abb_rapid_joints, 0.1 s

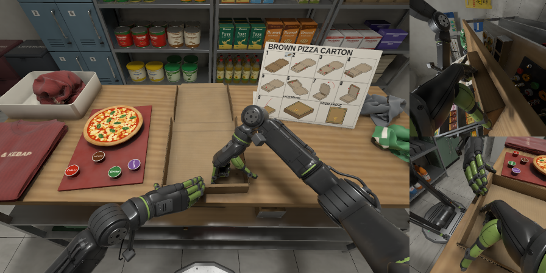R joints 45 20 -46 81 82 -102 -36, 386 -78 28, -46 -19 -87, -9 98 -16, 93, tips 18 -35 111, 13 103 124, 7 43 75, -10 40 66, -21 39 60. L joints -12 31 -25 135 33 -44 -77, 360 71 47, 81 -10 -57, 10 99 -4, 96, tips 12 28 115, 24 -107 123, 0 -108 125, -13 -107 122, -28 -105 102. Torso joints 431. Base. Head 0 49. Camera 100 0 578, 66 0 -75, 0 -100 0
T_ROB_R: MoveAbsJ [44.5,20.3,-46.1,81.2,82.1,-102.0,-36.5], vmax, fine, tool0;
T_ROB_R: g_MoveTo 93.2;
T_ROB_R: Set_thumb [17.9,-35.0,110.6];
T_ROB_R: Set_index [13.5,103.3,124.3];
T_ROB_R: Set_middle [6.5,43.1,74.6];
T_ROB_R: Set_ring [-10.2,39.7,66.4];
T_ROB_R: Set_little [-21.1,38.6,59.6];
T_ROB_L: MoveAbsJ [-12.4,30.7,-25.1,134.9,33.3,-44.1,-76.8], vmax, fine, tool0;
T_ROB_L: g_MoveTo 96.0;
T_ROB_L: Set_thumb [12.3,28.0,115.3];
T_ROB_L: Set_index [24.1,-106.7,123.3];
T_ROB_L: Set_middle [-0.1,-108.2,124.8];
T_ROB_L: Set_ring [-12.6,-106.8,121.5];
T_ROB_L: Set_little [-27.8,-104.7,102.0];
Set_torso [431.2];
Set_base [0.0,0.0,0.0];
Set_head [-0.1,48.7];

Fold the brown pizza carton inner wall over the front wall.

T_ROB_R: MoveAbsJ [44.2,20.6,-46.1,82.1,82.2,-102.1,-36.2], vmax, fine, tool0;
T_ROB_R: g_MoveTo 92.6;
T_ROB_R: Set_index [15.3,103.3,124.6];
T_ROB_R: Set_middle [6.5,43.1,74.7];
T_ROB_R: Set_ring [-10.0,39.9,66.8];
T_ROB_R: Set_little [-21.2,39.0,60.2];
T_ROB_L: MoveAbsJ [-13.7,30.3,-25.7,133.8,31.2,-41.1,-78.5], vmax, fine, tool0;
T_ROB_L: Set_thumb [12.1,28.3,115.5];
T_ROB_L: Set_index [22.3,-104.1,124.0];
T_ROB_L: Set_middle [1.9,-106.6,125.8];
T_ROB_L: Set_ring [-12.2,-106.6,121.6];
T_ROB_L: Set_little [-28.4,-104.5,102.1];
Set_base [0.0,-0.1,0.0];
Set_head [0.0,48.6];
